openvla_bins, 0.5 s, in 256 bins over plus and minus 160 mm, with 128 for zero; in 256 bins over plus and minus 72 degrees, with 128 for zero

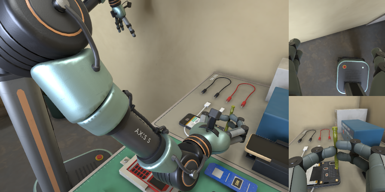R 228 59 509, 72 -33 61, 69 36 -63, 0, tips 0 -10 130, 12 6 131, -12 7 131. L -97 -357 1063, 31 69 65, 54 44 -72, 126, tips 0 75 145, 12 -74 147, -12 -74 147. Base. Camera 398, 0 -86 -51

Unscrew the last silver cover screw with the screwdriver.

128 129 125 128 189 165 0 128 128 128 128 128 128 128 128 128 128 128 128 128 128 128 255 128 128 128 128 128 128 128 128 128 128 128 128
